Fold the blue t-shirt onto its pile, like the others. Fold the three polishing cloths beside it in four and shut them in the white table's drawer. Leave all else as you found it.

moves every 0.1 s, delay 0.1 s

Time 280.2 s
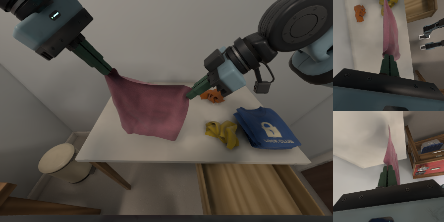C546 R514554317442580514484506401002e615534281 L461537319544588519467535412001e377519271 E500546

R509486498502497485500 L500506496491490492500e492504493
R508486498501497485500 L500507495492490492500
R508486499501496486500 L500507495492490493500
R507487499502497487500 L499505496492491494500
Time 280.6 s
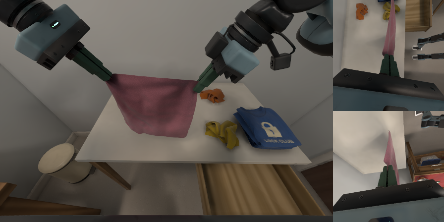C546 R518548315460591514492511401002e609524283 L462540317552584515485526405001e373521268 E500546

R506490499502498490500 L500504497494493495500
R503494499501499494500 L500503497497496496500
hold
hold
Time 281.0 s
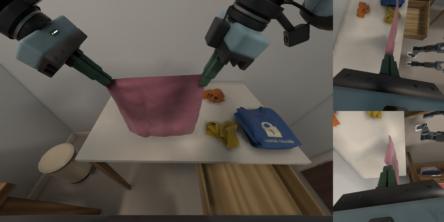C546 R521544315474595514497514401002e605518284 L461542315557581513497518402001e371524266 E500546

R501500500
hold
hold
hold
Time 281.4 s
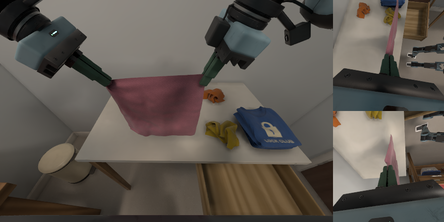C546 R521544315474595514497514401002e604517284 L461542315558581513497518402001e371524266 E500546

hold
hold
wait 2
R500501493499499499500 L500500493499499501500
R500501486 L500500485498499501500
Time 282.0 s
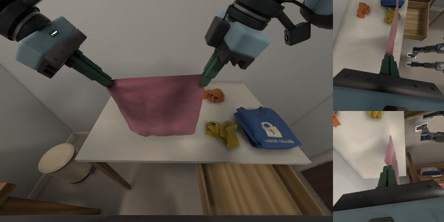C546 R521544315474595514498514401002e604517284 L461542315557581513497518402001e371524266 E500546

R499502477499500500500 L500499477497499500500
R499505471498500500500 L500499471497499500500
R500508469497499500500 L500500469497498500500
R500511470497499500500e507500495 L500503470496498500500
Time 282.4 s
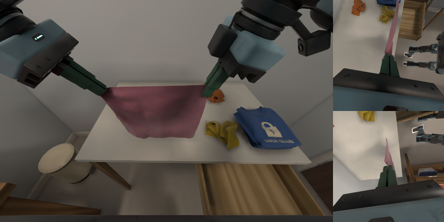C546 R521545304474596512498512401002e606517283 L462542304557582511499514401001e368524263 E500546

R500517474497499500500e508501495 L500510474496500500500
R500521479e506506498 L499518479
R500525484498500500500e505511501 L500525484498501500500
R500527489498500500500e505511501 L500529488498501500500
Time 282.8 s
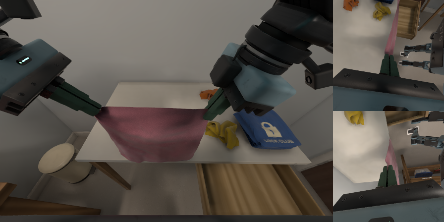C546 R521553293474596509499509400002e609519281 L461548293557582508500510401001e364526258 E500546

R500528494497499500500 L500530493498500500500
R500530499 L500531498498500500500
R500531501498500500500 L499531501497501500500
R500531502498500500500 L499531502e497510499
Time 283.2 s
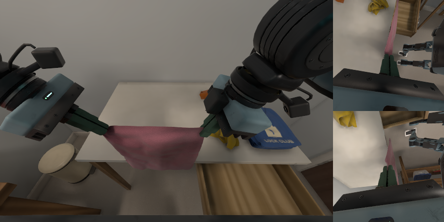C546 R521566291474597505500505400002e611525282 L462561291557582505499507400001e362532256 E500546

R501530505497499500500 L500530505498500500500e499507501
R501528509497499500500 L500527509497501500500
R501523516497500500500 L500524516497501500500
R500519521497500500500e498509504 L500521523497500500500
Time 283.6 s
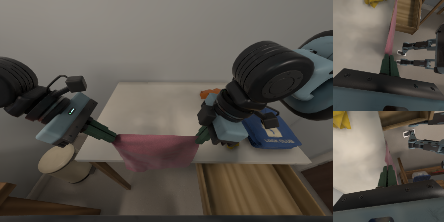C546 R521579294474597501500501400002e612533284 L461574294557582501497503400001e362535257 E500546

R500518523 L499518525498500500500
R500516524498500500500 L499517525498501500500
R500516524498500500500 L500517526498501500500
R500516524498500500500 L500517526498500500500
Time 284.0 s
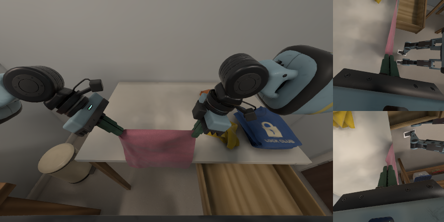C546 R521587304474597497501497400002e610537286 L461582305557582497496499400001e365539263 E500546

R501516524498500500500 L500517525498500500500
R500515524 L500517525e510504514
R500515524499499500500 L499517526499500500500e512502515
R500515525498499500500 L499517526499501501500e512504515
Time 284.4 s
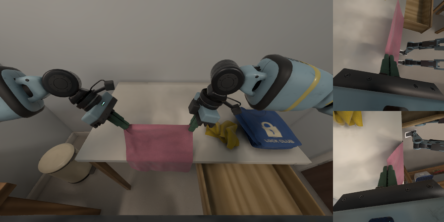C546 R521594315474596494501494400002e607542289 L461590317557582494496496400001e370542270 E500546

R500515525 L500517526499501501500
R501514526499500500500 L500516527498500500500
R501513526499500500500 L500515527
R500512526499500500500 L499515527499500500500
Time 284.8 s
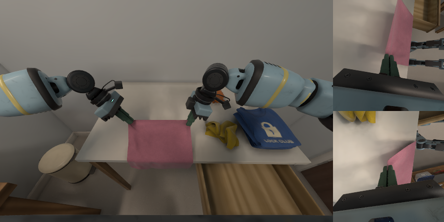C546 R521601326474596491502491400002e603546292 L461597329557582491495493400001e376545277 E500546

R500511527499500499500 L499514528
R501511528 L500513528499500500500
R500512528500500500500e484503507 L500513528
R500511528 L500512529
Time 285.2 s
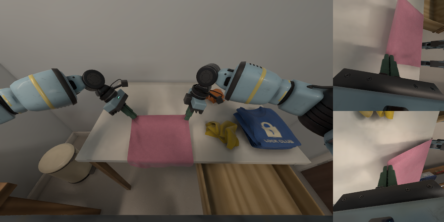C546 R521606338475596489502489401002e596550295 L461603341557581490494492401001e383549284 E500546

R500509529 L499511529
R500509529 L499512529e524505515
R500509529 L499511530
R501509529 L500510530
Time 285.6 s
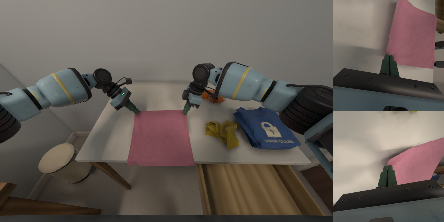C546 R521611351475596489502489401002e587552298 L461608354557581490494491401001e393553291 E500546

R501508530 L500510530
R500507530 L499509530
R500505524 L499507525
R501503518 L499505517
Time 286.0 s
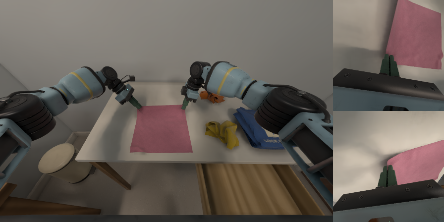C546 R521615364474596489502489401002e573555301 L461612367558581489494491401001e409557298 E500546

R501501510 L499502509
hold
R501500500 L499500500500500501500
L499500500
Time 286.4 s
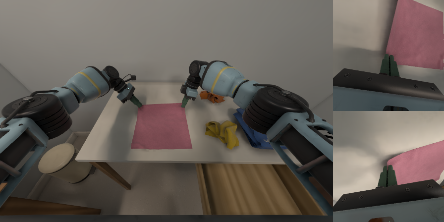C546 R521615367474596489502490401002e565555302 L461613370557581490494492401001e418559300 E500546

hold
hold
R500494498501500500500 L499494498501500500500
R500487495503501500500 L500487495502499500500
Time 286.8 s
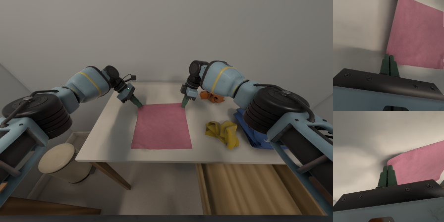C546 R521615367475596490502490401002e565555302 L461613370557582490494492401001e418558300 E500546

R501481491505501500500e532487498 L500479491503499500500
R501478487506501500500e535484496 L500475486504499500500e463482489
R501477483506501500500 L500475482504499500500e464481488
R500478481506500500500 L500477478503499500500e466483485
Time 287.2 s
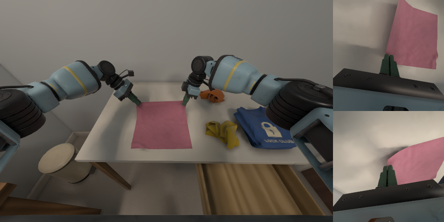C546 R521606363475597498500498400002e578550301 L461604366557582495496497400001e405553297 E500546

R500482479505500501500 L500481476503499500500
R500484477505501501500 L500483475503499500500
R501488475506501500500 L501486473503499500500
R501490474506501500500 L501490471503499500500
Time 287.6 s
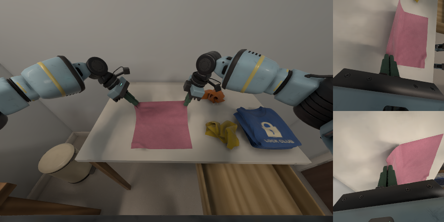C546 R521598353474596507499507400002e591545297 L462596355557582501497503400001e391547290 E500546

R501494474505500500500 L501493470503499499500
R500497474505500500500e519494490 L501496470503499499500e478493482
R500500473505501500500e518494490 L501499470503499500500
R501502473505501500500e517497490 L501501470503499500500
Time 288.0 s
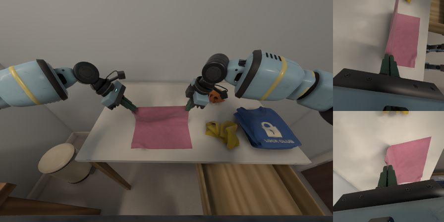C546 R521596342475595516498516401002e601543293 L462593342557582506499508400001e381543282 E500546

R501506474505500500500 L502505471503499500500
R500509475505500500500 L501508472503499500500
R501512475505501500500 L501511472503499500500
R501513477505501500500 L501512474503499500500
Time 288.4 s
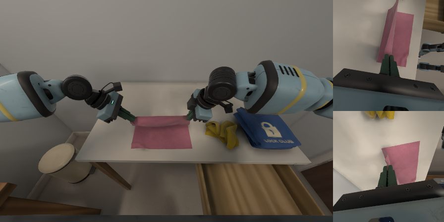C546 R522599330475594524497524403002e607543289 L463596329557581511501513401001e373543275 E500546

R500512482505501500500 L501512480503500500500
R500509488503500500500 L501510487
R500505494501500500500 L500505493
L500501498
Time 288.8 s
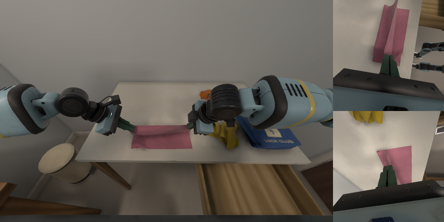C546 R522603323475592530496530405002e611546287 L463601321557581514501516401001e369545270 E500546

hold
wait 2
R501504497501500500500 L500503497501499500500
R501507494503500500500 L500507493502499499500
R502511490504500500500 L501512489502499499500
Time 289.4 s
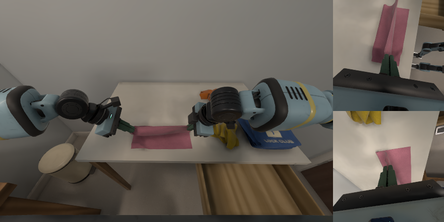C546 R522605322475592531496531405002e611546286 L463602320557581515502517402001e369545269 E500546

R502515488504500500500e504506497 L501515487502499500500
R502518488505501500500 L501517487503499500500
R502518489505501500500 L501518488503499500500
R501519490506501500500 L500519489503499500500e497505496
